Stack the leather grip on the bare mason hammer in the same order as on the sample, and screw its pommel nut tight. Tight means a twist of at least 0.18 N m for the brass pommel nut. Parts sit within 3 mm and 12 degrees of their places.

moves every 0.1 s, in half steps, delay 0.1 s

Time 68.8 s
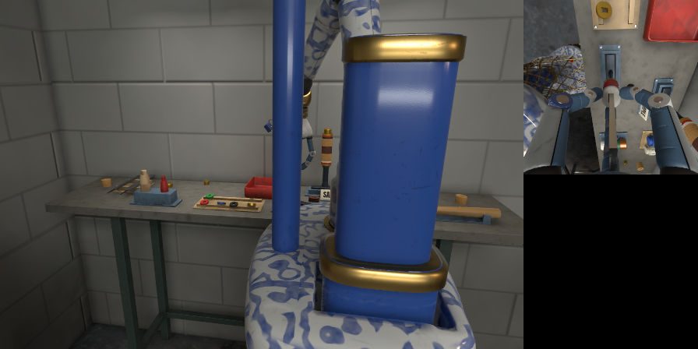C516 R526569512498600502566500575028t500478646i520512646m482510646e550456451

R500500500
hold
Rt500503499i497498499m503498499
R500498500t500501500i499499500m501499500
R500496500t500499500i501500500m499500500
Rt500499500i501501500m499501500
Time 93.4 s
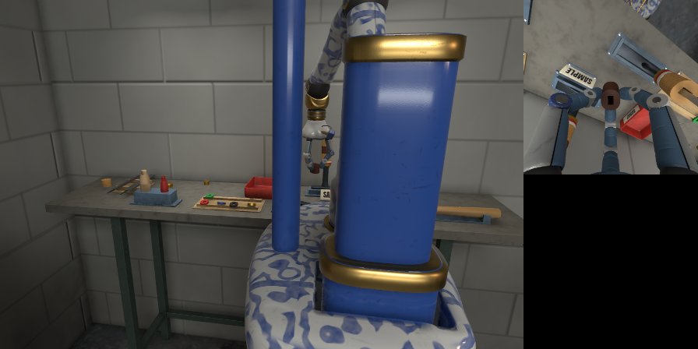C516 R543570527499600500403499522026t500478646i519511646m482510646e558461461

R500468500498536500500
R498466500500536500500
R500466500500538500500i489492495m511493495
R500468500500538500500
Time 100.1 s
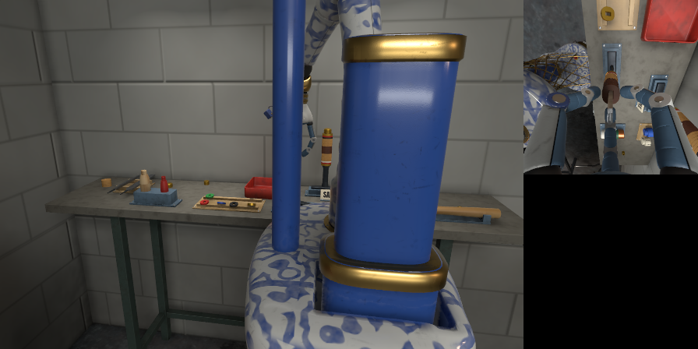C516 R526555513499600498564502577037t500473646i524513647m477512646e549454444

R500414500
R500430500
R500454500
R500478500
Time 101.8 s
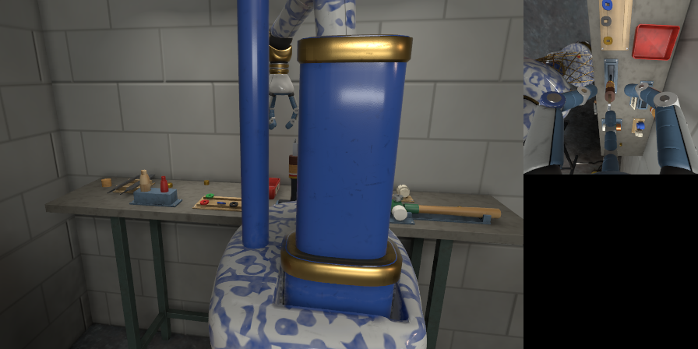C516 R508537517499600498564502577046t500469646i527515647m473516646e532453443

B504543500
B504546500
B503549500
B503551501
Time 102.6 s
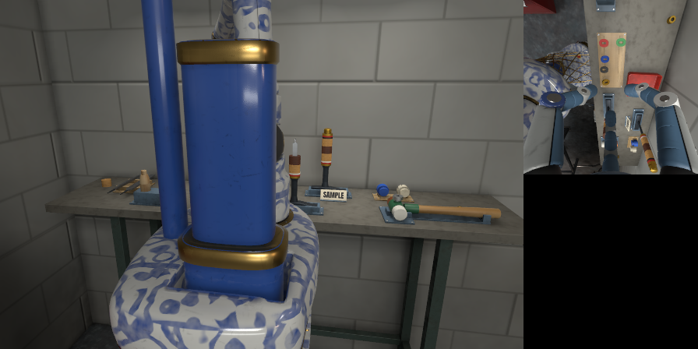C516 R465537527499600498564502577046t500469646i527515647m473516646e489453454

B504554501
B504553500
B504552500
B503549501
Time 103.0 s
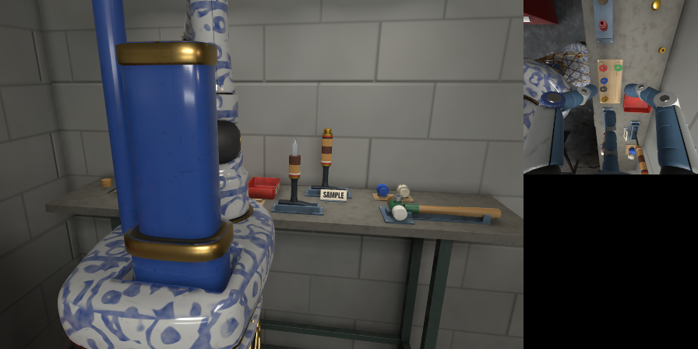C516 R441537533499600498564502577046t500469646i527515647m473516646e466453459

B503548501
B504545500
B504542500
B503539500
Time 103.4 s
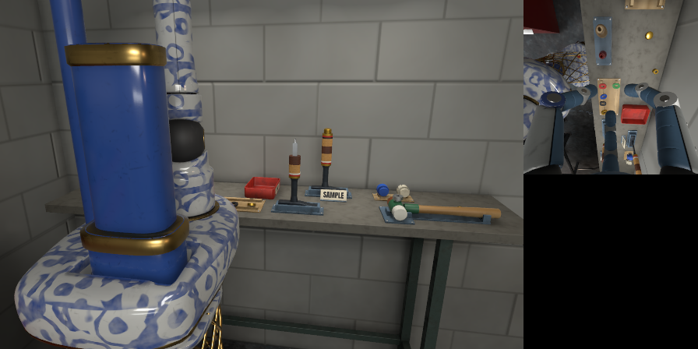C516 R422537538499600498563502577046t500469646i527515647m473516646e446453464

B502535500
B502530500
B502525501
B501521500
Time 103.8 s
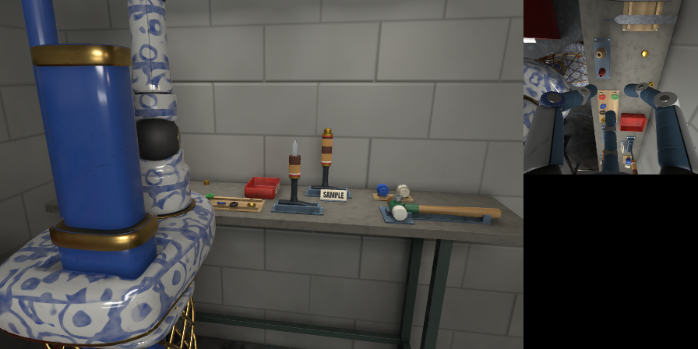C516 R408537541499600498563502577046t500469646i527515647m473516646e433453467

B501516500
B501511500
B501506500
hold
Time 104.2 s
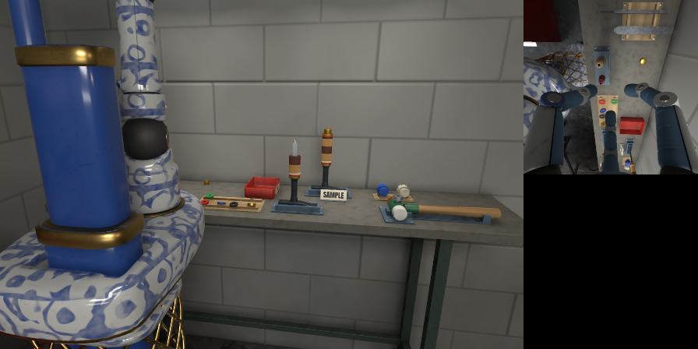C516 R403537543499600498563502577046t500469646i527515647m473516646e428453469

hold
hold
hold
R482510512500498500500t500499500
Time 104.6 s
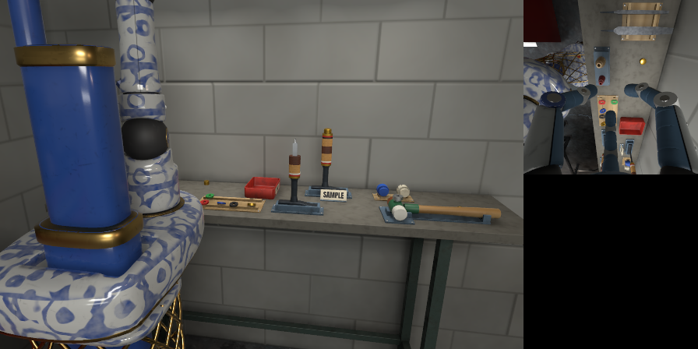C516 R403537542499600498563502577046t500469646i527515647m473516646e428453469

R462522525500496500500
R442534539500494500500
R428540548502490500500
R423544553502490500500
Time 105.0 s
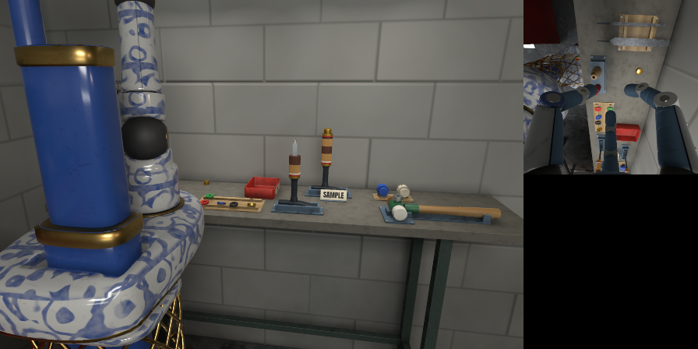C516 R391544550499600498559502580047t500468646i527516647m473516646e423456480

R419546554502490500500
R419546554502490502500
R421544554502490502500
R421544554502488500500
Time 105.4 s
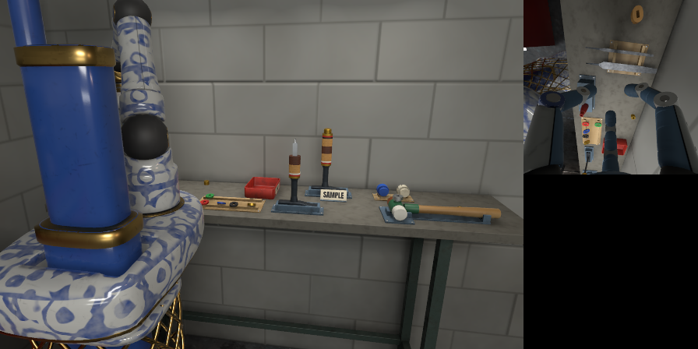C516 R374554562500600498553502585047t500468646i527516647m473516646e414466497

R419546554502488500500
R419546554502490502500
R423546553502490502500
R424550551504490501500
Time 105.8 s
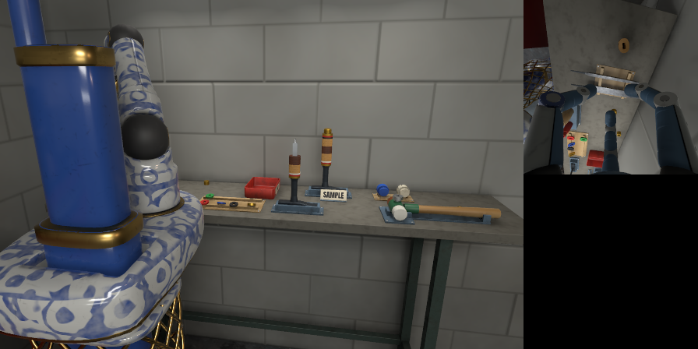C516 R356564574500600498546502589047t500468646i527516647m473516646e402483511

R428558548504490501500
R439568542502488500500
R451574534502488500500
R470566522502492502500
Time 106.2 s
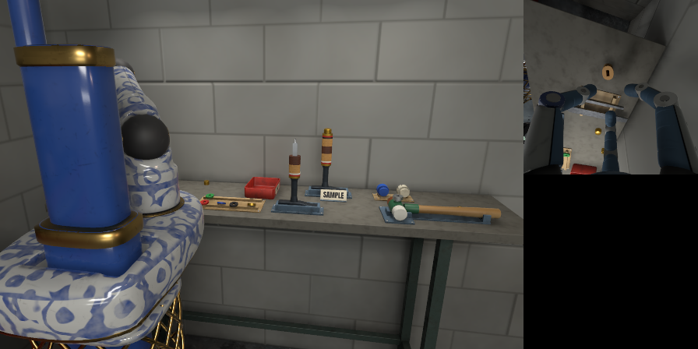C516 R342579583501600499539501592047t500468646i527516647m473516646e390505519

R486550511502494502500
R495532505
R496520503
R500512500
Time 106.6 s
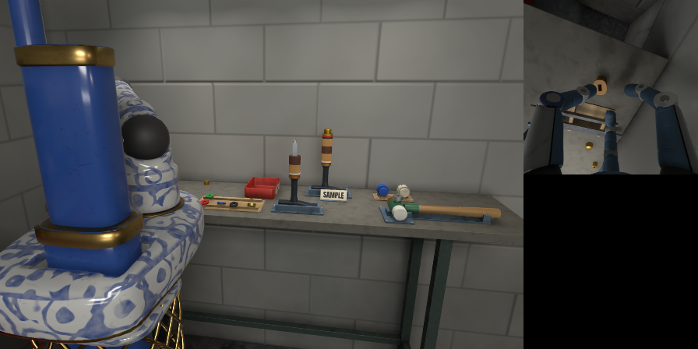C516 R340587584500600500536500593047t500468646i527516647m473516646e388512520

R500506500
R500502502
hold
hold
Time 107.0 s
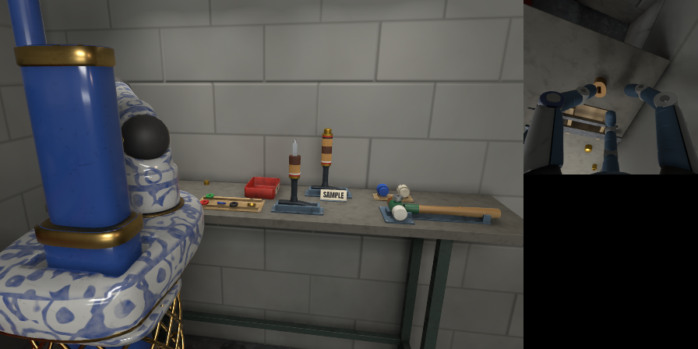C516 R340588584500600500536500593047t500468646i527516647m473516646e388512520

hold
R508494488500498500500
R514492477500496500500
R514492477500496500500
R511498482500496500500
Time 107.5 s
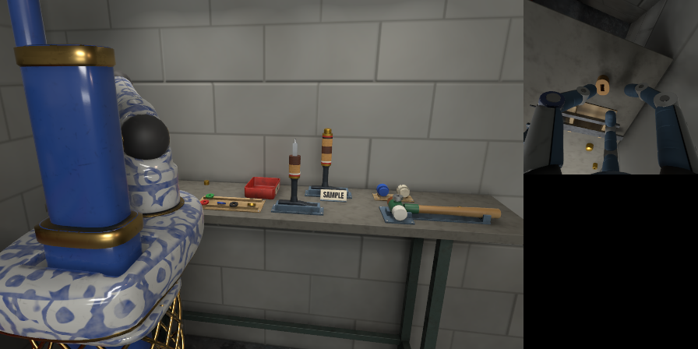C516 R342587581500600500534500594047t500468646i527516647m473516646e391504519

R506502489
R505504493
R503506495
R502504500
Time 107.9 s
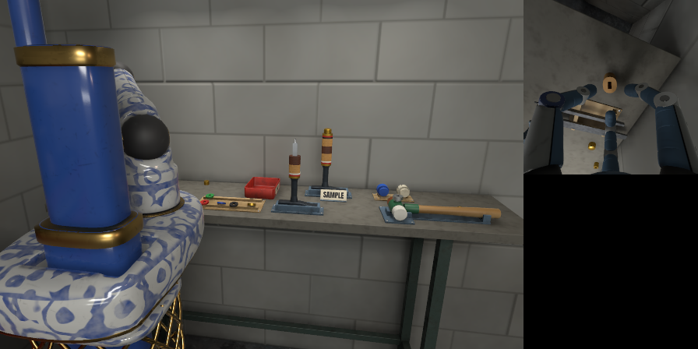C516 R343588579500600500533500594047t500468646i527516647m473516646e392501518

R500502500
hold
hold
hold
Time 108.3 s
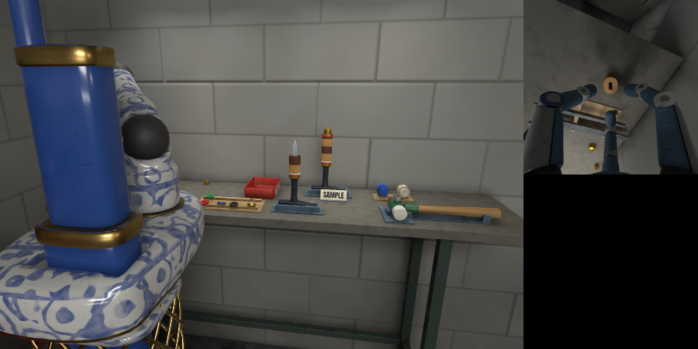C516 R343588579500600500533500594047t500468646i527516647m473516646e392502518

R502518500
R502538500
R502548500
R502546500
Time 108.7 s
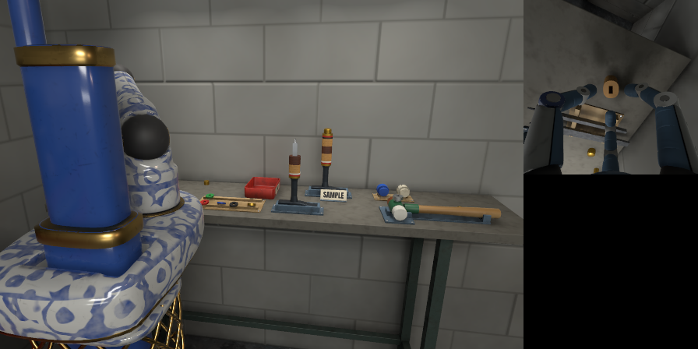C516 R343595579500600500533500594047t500468646i527516647m473516646e391505519

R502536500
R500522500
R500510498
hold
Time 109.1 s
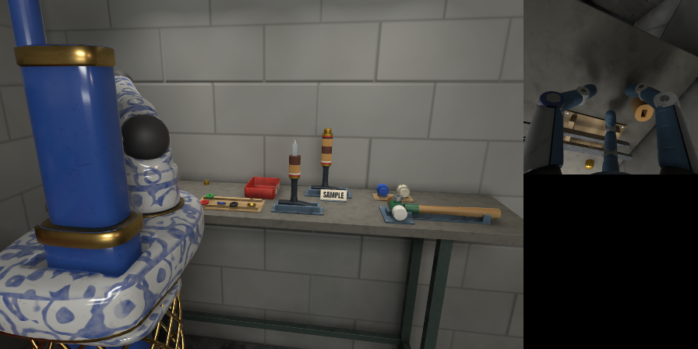C516 R344601579500600500533500594047t500468646i527516647m473516646e391507520

hold
hold
R500480502
R501458506504500499500
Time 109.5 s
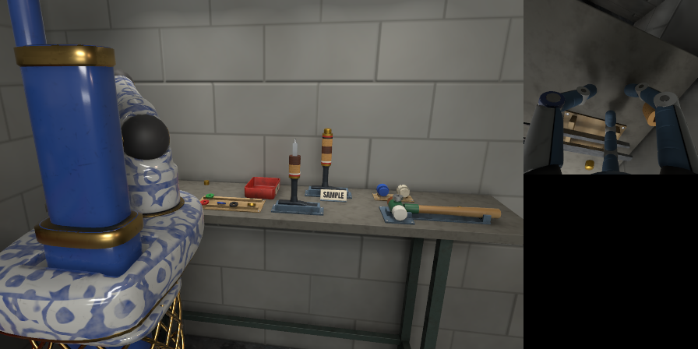C516 R344599579500600500533500594047t500468646i527516647m473516646e391506520

R505444513510500498500
R507442525516500497500
R512460541524502496500
R514484550528502495500
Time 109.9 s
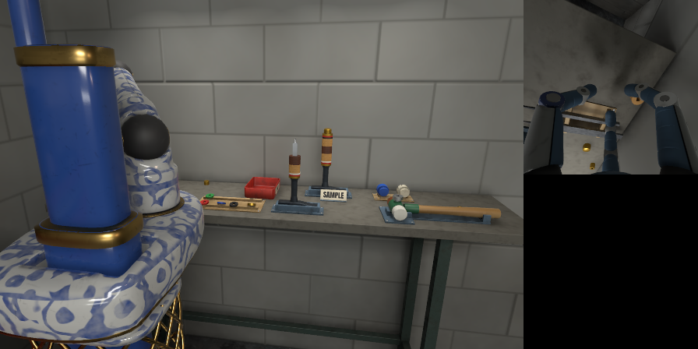C516 R345588585502599512534488593047t500468646i527516647m473516646e391500517

R513494546522500496500
R510500533516500497500
R506502521
R505500513
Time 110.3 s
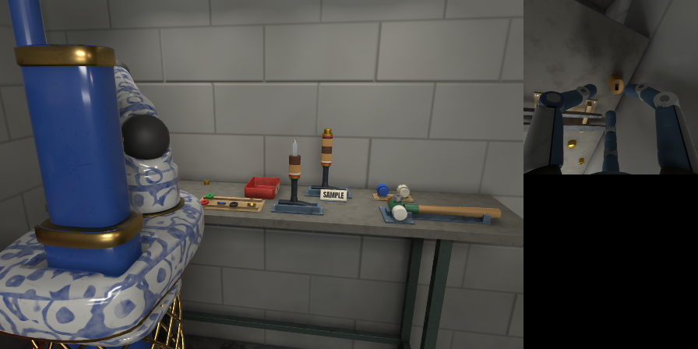C516 R347588593504597524534476591047t500468646i527516647m473516646e390500516

R504500509
R501500506
hold
R500500502
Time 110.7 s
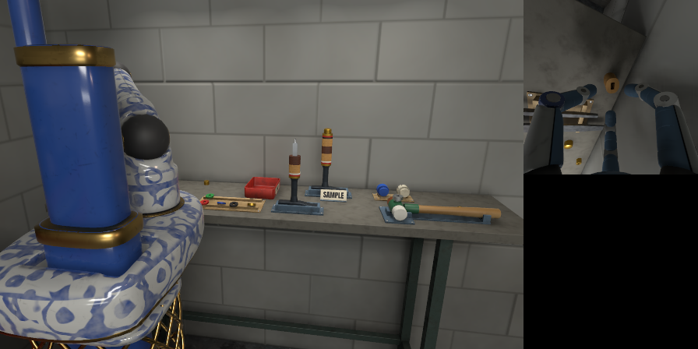C516 R348588595504597524534476591047t500468646i527516647m473516646e390502517

hold
hold
hold
R503512504504500499500i499499500m501500500
R504528509506500501500t500504499i494497498m505497498
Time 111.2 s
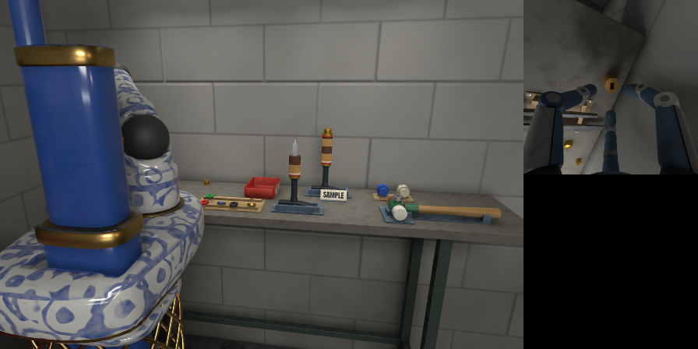C516 R348589595505597525534475591047t500468646i527515647m473516646e390502517

R504534509504502501500t500501500i498499500m502499500
R504536509504502499500t500501500i498499500m502499500
R501534508t500505499i494497498m506497498
R501532506t500500501i499500500m501500500
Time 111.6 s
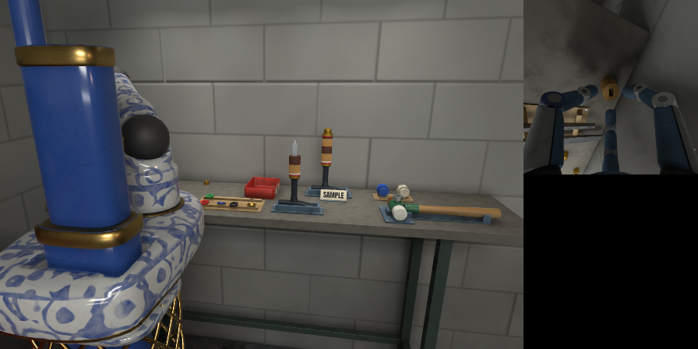C516 R349597597505596527534473590039t500471646i523513646m477514646e389506518

R501522504i502501501m498501501
R500516502t500498501
hold
R502502500
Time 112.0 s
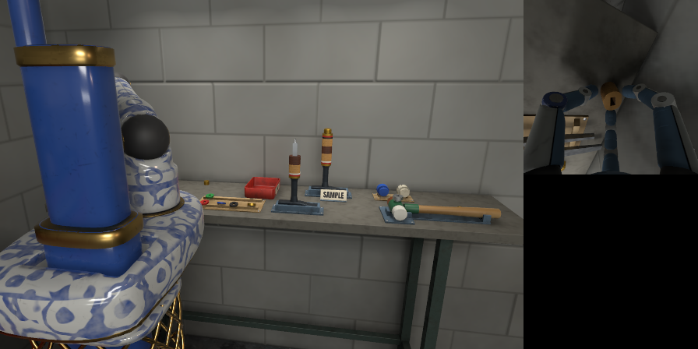C516 R349601598505596528534473590041t500471647i525514647m475514647e388509519

hold
hold
Rt500503500i497499500m502499500
Rt500505500i496498500m504497500
Rt500505500i495497500
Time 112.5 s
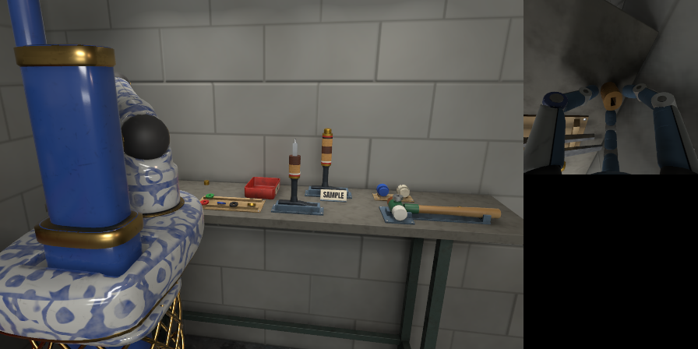C516 R349601598505596528534472590038t500473647i523513647m476514647e389509519

Rt500505500i496497500m504497500
Rt500505500i495497500m504498500
Rt500505500i498499500m505498500
Rt500502499i496498498m504498498
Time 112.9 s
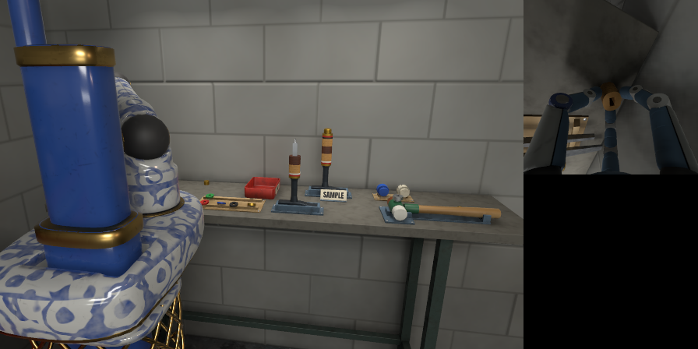C516 R349601598505596528534472590030t500478647i520512647m479512647e389509519

Rt500503498i495497497m505497497
hold
Rm504498498
hold
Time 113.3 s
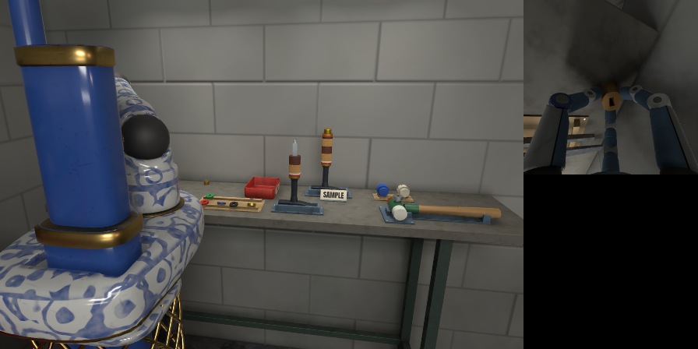C516 R349601598505596528534472590029t500477647i519511646m480511646e389509519

hold
R499498496496500501500
R499498494492500501500
R499500492490500502500
R498500488490500502500
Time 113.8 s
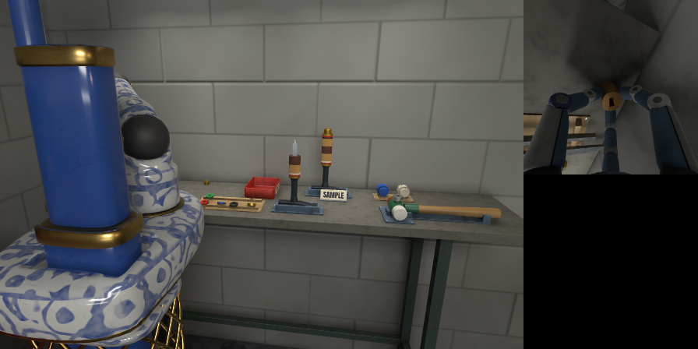C516 R349601597504597524535476591029t500477647i519511646m480511646e389510520

R498498488490500502500
R500498488488500502500
R500500488487500505500
R497500486486500503500
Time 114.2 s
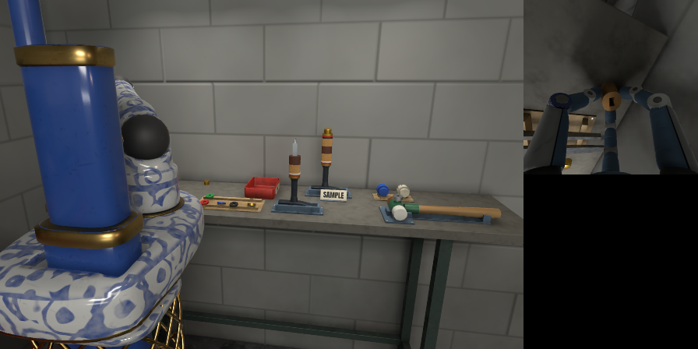C516 R348601594502599516535484592029t500477646i519511646m480511646e391512522

R499500486486500503500
R498500488488500502500
R500500490490500502500
R498502488490500502500
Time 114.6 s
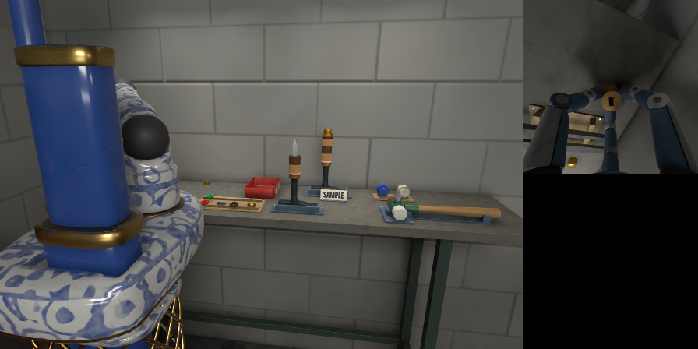C516 R348601591501600506535494593029t500478646i519511646m480511646e391515523

R498500490490500502500
R499500494492500501500
R501502496
hold
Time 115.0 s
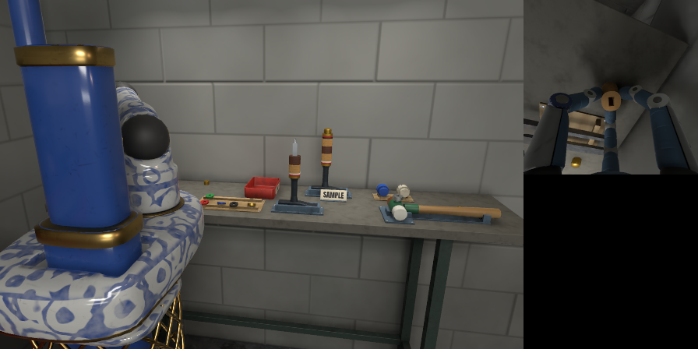C516 R347601589500600500535500594028t500478646i519511646m480511646e392517524

hold
R500500500
Rt500504498i495497498m504497499
Rt500508497i491494497m508495497
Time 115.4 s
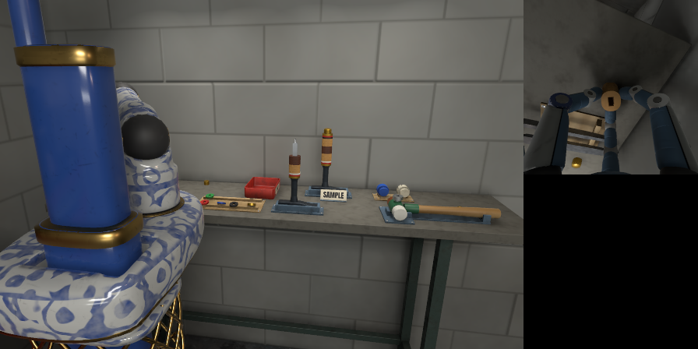C516 R347601589500600500535500594028t500478646i519511646m480511646e392517524

Rt500510496i489493495m511494496
Ri489493495
hold
Ri489493495
hold
R500496500
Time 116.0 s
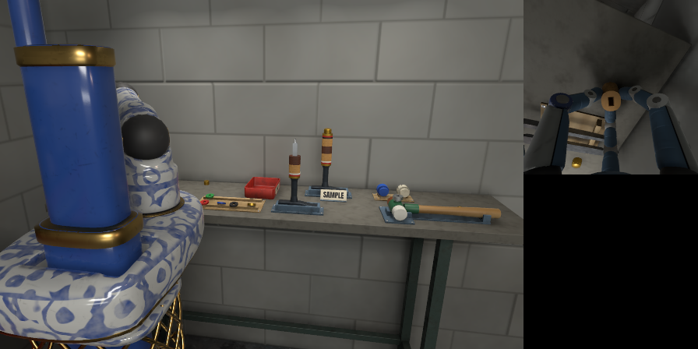C516 R347601589500600500535500594027t500479646i519511646m481510646e392517524

R499480496
R500458490
R505432483500502500500
R512412475
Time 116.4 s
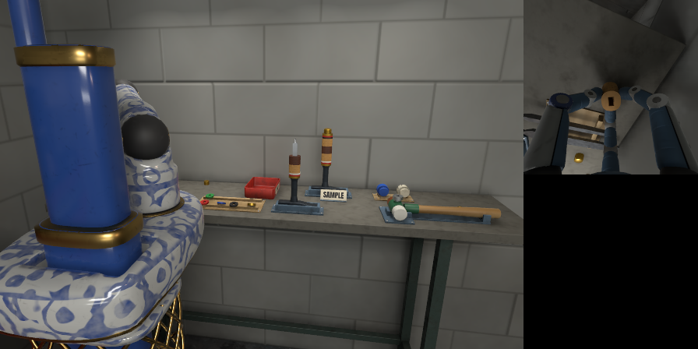C516 R347595588500600500535500594027t500479646i519511646m481510646e393509522

R531408468500504500500e536406477
R550418464500506498500
R570434462500506498500
R582452460498506500500
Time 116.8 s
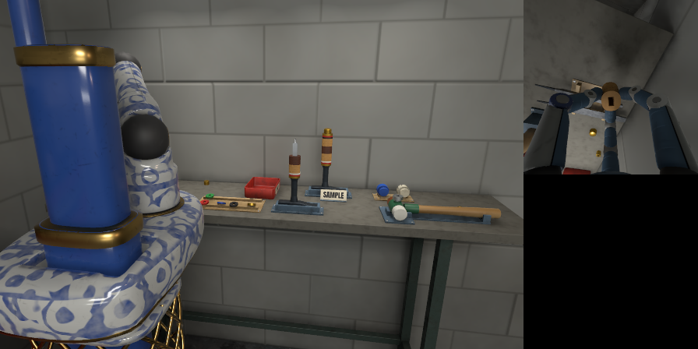C516 R356576581500600501538499592027t500479646i519511646m481510646e402487515

R592464460498506500500
R597472461500506498500
R596476459500504498500
R596476459500504498500
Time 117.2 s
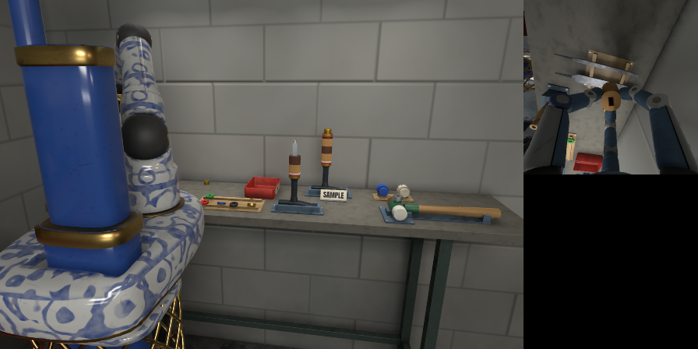C516 R376569572500600502542498591027t500479646i519511646m481510646e415472505

R597476461498506498500
R597476461498506500500
R597476461500506500500
R598476461500506498500
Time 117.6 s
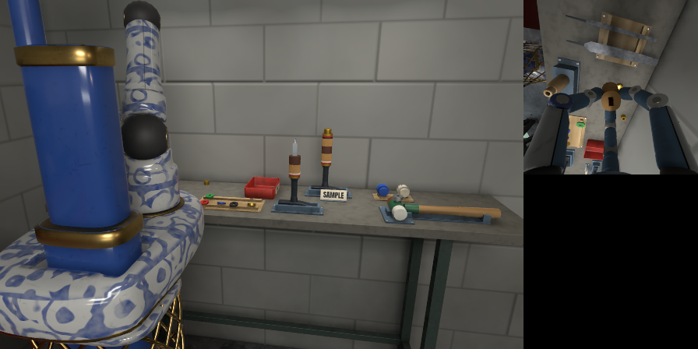C516 R397563563500600502546498589027t500479646i519511646m481510646e425462493

R597476461
R597476461498504498500
R595476462500506498500
R597476461500506498500
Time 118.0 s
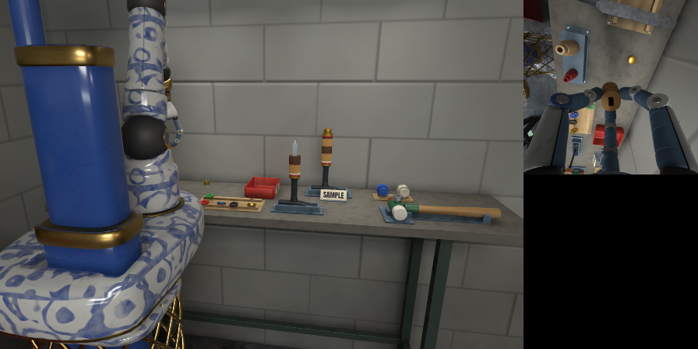C516 R419558555500600503549497587027t500479646i519511646m481510646e431456481

R597476461500506498500
R597476461500506498500
R597474461500506498500
R597474461500506498500i490492495
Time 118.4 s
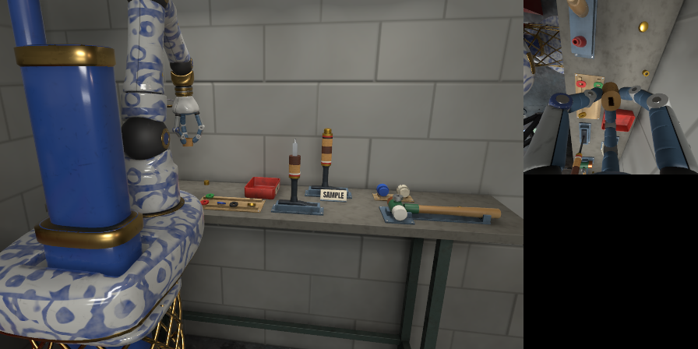C516 R440553546501600504553496585027t500479646i519511646m481510646e435453470

R595476462500506498500
R594476460
R596476459500504498500
R597476461500506500500
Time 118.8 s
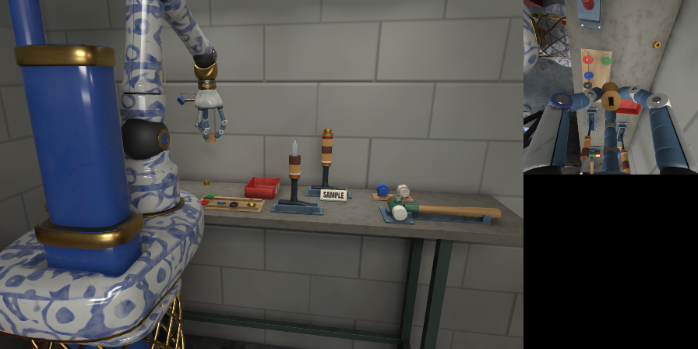C516 R461547538502600504556496583027t500478646i519510646m482510646e436452464

R595476462500506500500
R595476462500506498500
R595476462500506498500
R595478462500506498500
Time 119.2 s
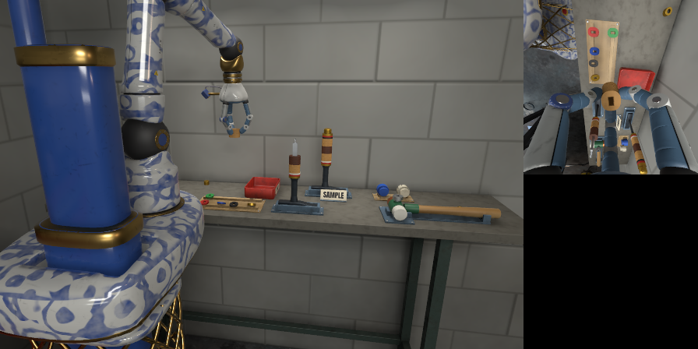C516 R483542529501600505559495580027t500478646i519510646m482510646e439452463

R597476461500506498500
R596476459500506498500
R596478459500506498500
R596480459500504498500
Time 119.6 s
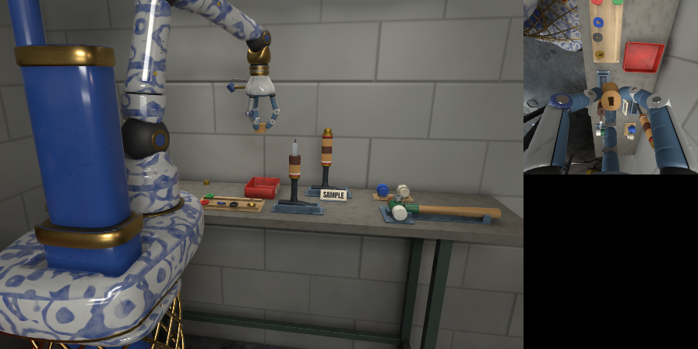C516 R504537521502600505563495578027t500478646i519510646m482510646e445453466

R593482462500504498500
R587488463500506498500
R568498471
R547506479
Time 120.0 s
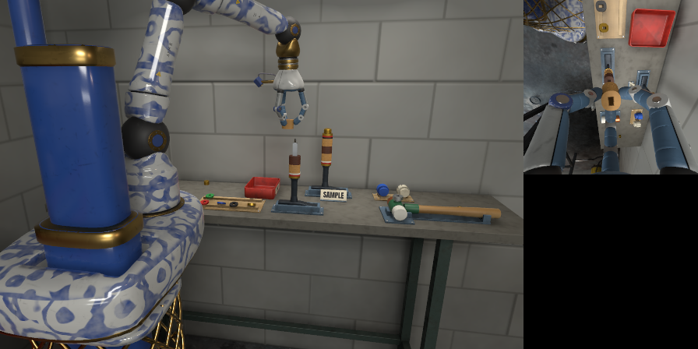C516 R524534513502600505566495575027t500478646i519510646m482510646e454456471

R526510489
R513512495
R506510497
R502506498
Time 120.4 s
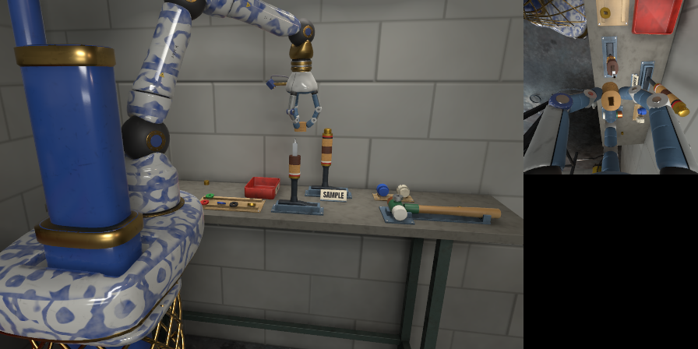C516 R529536510502600505566495575027t500478646i519510646m482510646e456457472

R500504500
hold
hold
hold
